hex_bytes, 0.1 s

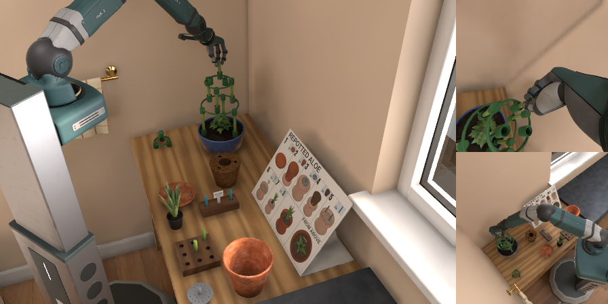R -67 784 1662, 9 100 3, 55 -8 83, 4, tips 15 37 124, 22 54 126, 4 58 125. Base. Camera 1164, -2 60 80, 100 3 0

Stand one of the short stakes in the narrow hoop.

7FE8027E6800800800F7E8007E6800800800800800800800800800800
